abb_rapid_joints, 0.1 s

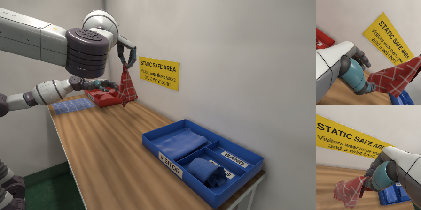R joints 74 30 -65 105 36 -106 82, 709 -77 337, 0 0 -100, 90 -44 0, 0, tips 21 47 154, 29 64 155, 4 58 153. L joints 9 13 -4 103 69 -39 29, 661 86 168, 23 -95 -20, -97 -24 0, 50, tips 21 -23 153, 30 -93 155, 5 -93 154. Torso joints 570. Base. Camera 262 -967 477, 56 75 -36, 80 -59 1
T_ROB_R: MoveAbsJ [74.4,30.3,-64.7,104.9,36.2,-106.5,82.5], vmax, fine, tool0;
T_ROB_R: g_MoveTo 0.0;
T_ROB_R: Set_thumb [21.4,47.1,153.6];
T_ROB_R: Set_index [28.9,63.9,155.2];
T_ROB_R: Set_middle [4.2,58.4,153.1];
T_ROB_L: MoveAbsJ [9.3,13.0,-4.0,102.5,68.8,-39.4,29.4], vmax, fine, tool0;
T_ROB_L: g_MoveTo 49.6;
T_ROB_L: Set_thumb [21.4,-22.9,153.2];
T_ROB_L: Set_index [29.8,-92.5,154.8];
T_ROB_L: Set_middle [5.4,-93.1,154.4];
Set_torso [570.3];
Set_base [0.0,0.0,0.0];

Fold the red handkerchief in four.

T_ROB_R: MoveAbsJ [75.1,29.1,-65.4,103.5,35.9,-109.2,86.7], vmax, fine, tool0;
T_ROB_R: Set_thumb [25.4,80.4,139.1];
T_ROB_R: Set_index [28.7,39.5,144.1];
T_ROB_R: Set_middle [6.5,50.2,148.0];
T_ROB_L: MoveAbsJ [7.9,13.0,-5.2,104.1,65.6,-35.9,32.8], vmax, fine, tool0;
T_ROB_L: g_MoveTo 49.9;
T_ROB_L: Set_thumb [21.5,-22.6,153.2];
T_ROB_L: Set_index [29.8,-91.9,154.0];
T_ROB_L: Set_middle [5.5,-93.2,154.4];
Set_base [-0.1,-0.1,0.0];
